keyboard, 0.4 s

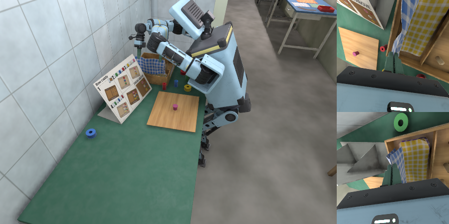R -207 725 1394, -8 92 -38, 22 39 90, 2. L -38 726 1354, -9 93 -37, 20 38 91, 2. Base. Camera 912, 2 68 73, 100 -3 0

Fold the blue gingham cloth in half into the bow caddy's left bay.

R> a5 f28 s19 x2 L> a5 f29 s19 x2
